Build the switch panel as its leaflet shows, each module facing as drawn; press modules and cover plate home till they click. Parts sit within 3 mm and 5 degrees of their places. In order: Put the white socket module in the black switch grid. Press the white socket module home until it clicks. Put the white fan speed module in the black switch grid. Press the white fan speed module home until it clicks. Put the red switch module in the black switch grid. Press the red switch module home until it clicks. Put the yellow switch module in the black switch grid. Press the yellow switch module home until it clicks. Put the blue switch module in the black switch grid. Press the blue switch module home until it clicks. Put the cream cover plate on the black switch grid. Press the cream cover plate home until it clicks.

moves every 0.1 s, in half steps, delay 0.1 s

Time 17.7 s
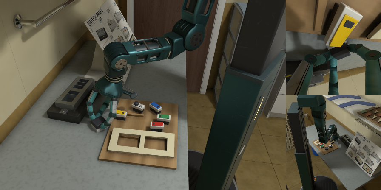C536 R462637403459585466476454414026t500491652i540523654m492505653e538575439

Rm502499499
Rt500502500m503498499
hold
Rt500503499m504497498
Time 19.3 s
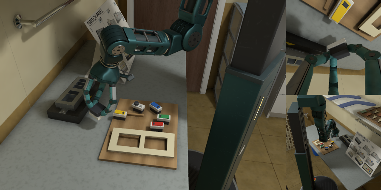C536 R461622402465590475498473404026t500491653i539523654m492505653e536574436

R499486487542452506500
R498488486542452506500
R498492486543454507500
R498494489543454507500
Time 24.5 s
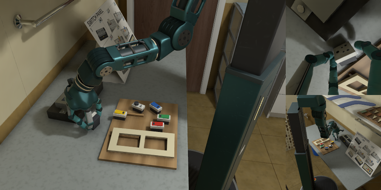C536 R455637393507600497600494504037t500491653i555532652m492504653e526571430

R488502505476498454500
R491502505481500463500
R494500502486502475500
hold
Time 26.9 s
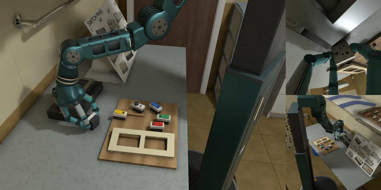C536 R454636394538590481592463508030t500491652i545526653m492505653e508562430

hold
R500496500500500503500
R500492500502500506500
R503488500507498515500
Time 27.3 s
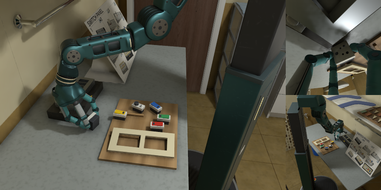C536 R454636394536591481593465508030t500491653i545526653m492505653e510563430

R506488498512498526500
R510488496519498537500
R510490496522498544500
R507492496522498547500
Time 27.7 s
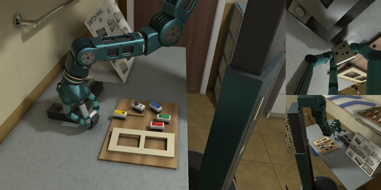C536 R455634393518598491598483507030t500491653i545526653m492505653e518568430

R507496496524498548500
R507498496524498548500
R507502496524496548500
R507504496522496547500
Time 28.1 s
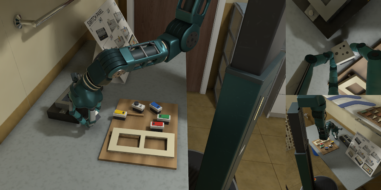C536 R455633393483598508598516508030t500491653i545526653m492505653e532573431

R509506498522498547500
R506506498522498550500
R504508499522498550500
R504512499522496550500
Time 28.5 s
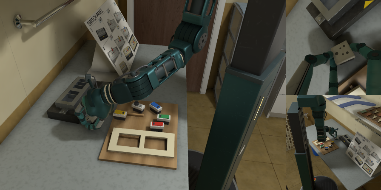C536 R456634393448582524585550516030t500491653i545526653m492505653e540574431

R505514496521496545500
R505514496516498537500
R502512496510498526500
R499510498505500514500
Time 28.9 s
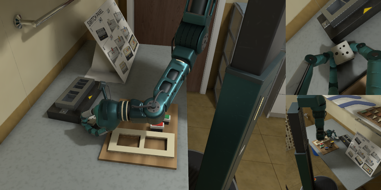C536 R456636393429563531570567524030t500491653i545526653m492505653e539573425

hold
hold
R501500502
hold
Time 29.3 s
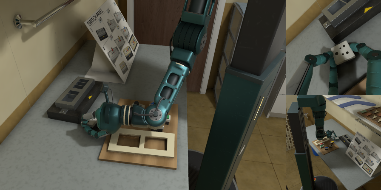C536 R456637393426560532567570525030t500491653i545526653m492505653e536571421

hold
Rt500501500i508504500m501499500
Rt500501499i519511498
Ri523513496m502499499
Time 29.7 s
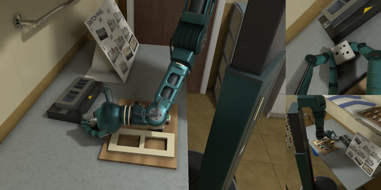C536 R456637393427560532567569525035t500492653i552530653m492504653e537571421

Ri514508497m501499499
Ri498499500
Ri491495502
Ri491495502
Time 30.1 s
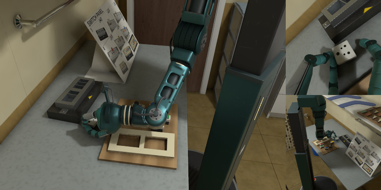C536 R456637393427560532567569525043t500492652i563536651m492504653e537571421

hold
Ri497498500
hold
hold
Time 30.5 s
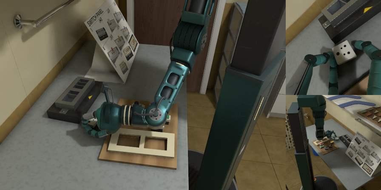C536 R456637393427560532568569525037t500492652i555532652m492504653e537571421

hold
R500500500499498496500
R497500500495496488500
R496498501490496474500
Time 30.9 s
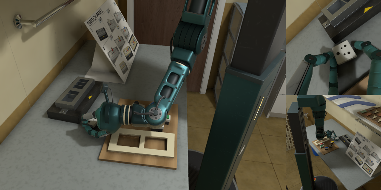C536 R456637392428563530570567525037t500492652i555532652m492504653e538572424

R495496504484496461500
R495494504479498452500
R494494502479498449500
R493494501478498447500
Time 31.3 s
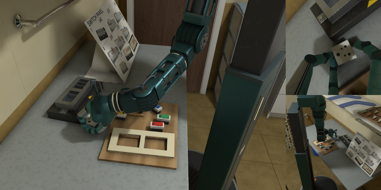C536 R456637393448583521585549519037t500492652i555532652m492504653e540574431

R493496501478500447500
R493496501480500446500
R493498501479498449500
R496498501483498459500
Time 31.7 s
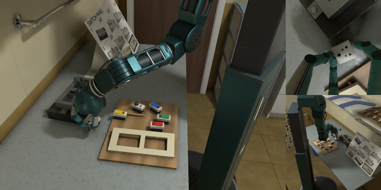C536 R455636393482598507597517515037t500492652i555532652m492504653e535574432

R498498501488500471500
R500498500494500484500
hold
hold
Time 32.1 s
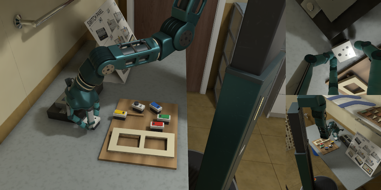C536 R455636393500600500599500515037t500492652i555532652m492504653e528571431

hold
Ri490494500
Ri484491500
Ri486492500
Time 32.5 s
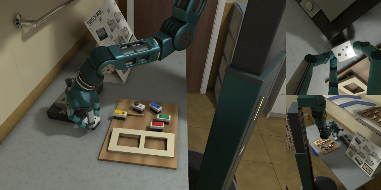C536 R455636393500600500599500515033t500492652i550529652m492504653e528571431

Rt500500501i487492500
Ri480489499
Ri480488498
Rt500502499m503498499
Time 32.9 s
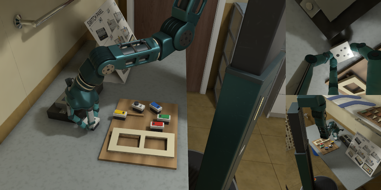C536 R455636393500600500599500515031t500491653i545526653m492505653e528571431

hold
Rt500503498m505497498
Rt500504497
hold
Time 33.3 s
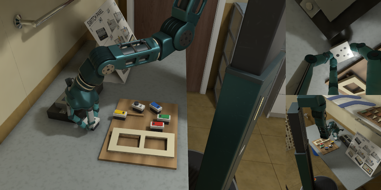C536 R455636393500600500599500515030t500491653i545526653m492505653e528571431

hold
R500492500
R500482500
R500466500
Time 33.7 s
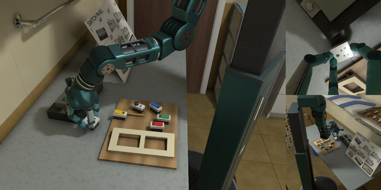C536 R455634393500600500599500515030t500491652i545526653m492504653e528572431

R501452502
R500442503500504500500
R495442507500510497500
R488448513502522496500
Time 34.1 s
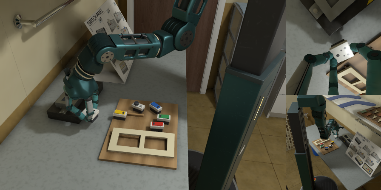C536 R455625393500600500599501513030t500491652i545526653m492504653e528572432

R479458521503536495500
R474466528505548493500
R471470533506556492500
R471472536508558493500
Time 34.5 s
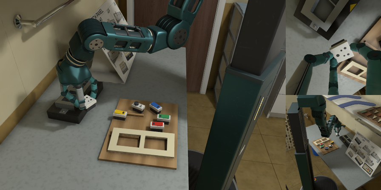C536 R451617398504600501599496485030t500491652i545526653m492504653e523569429

R469474538506558495500
R466476537506558498500
R463478537504558499500
R460484540503558500500
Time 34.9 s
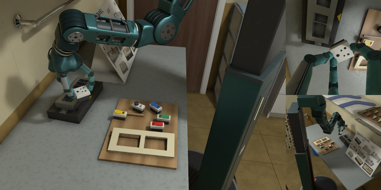C536 R444612406508600502584495446030t500491652i545526653m492504653e514564426

R457492542503558503500
R456500544502558506500
R456508544502558509500
R461516537502552509500
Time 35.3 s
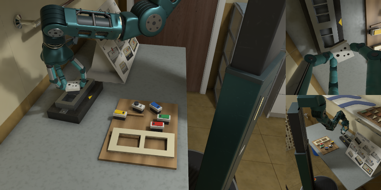C536 R434611416505600500550498413030t500491652i545526653m492504653e501556426

R467522532502544509500
R479520521501528507500
R489514512500516506500
R497506505
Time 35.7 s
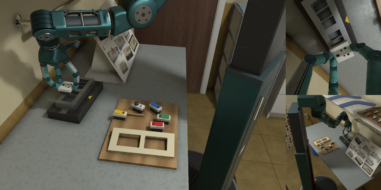C536 R429615420500600500530500405030t500491652i545526653m492504653e496552426

hold
R500500500
hold
hold
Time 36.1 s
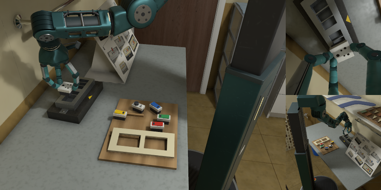C536 R429615421499600500528500404030t500491652i545526653m492504653e496552426

R503502497496500498500
R505504496493498498500
R504508499
R501512502497500500500
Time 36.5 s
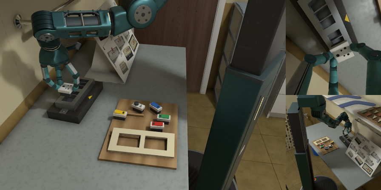C536 R430616420500600497529497404030t500491652i545526653m492504653e496552427

R501520502
R500522500
R499522498
R499520498
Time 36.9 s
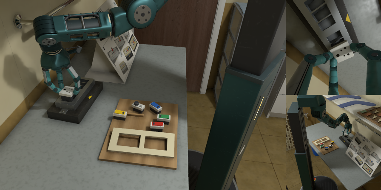C536 R430620420500600497529497404030t500491652i545526653m492504653e496552427

R500518500
R501514502
R500512500
R500510500
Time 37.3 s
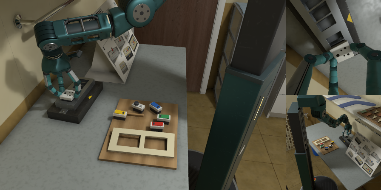C536 R430623420500600496529496404030t500491652i545526653m492504653e495551427

hold
R500502500
hold
hold
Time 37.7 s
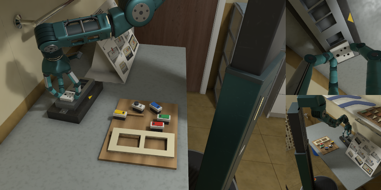C536 R430625420500600497529497404030t500491652i545526653m492504653e495551427

Rt500501501i507504500m501500499
Ri514508499
Ri518511498m501499498
Rt500502500i510506499m502499498
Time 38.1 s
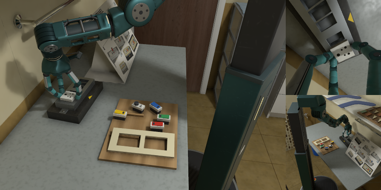C536 R429624420500600497529497404037t500492653i554531653m492505653e495551427

Ri497499501m501499500
Rt500501499i492495501
Rt500501498i492495501
Rt500501497
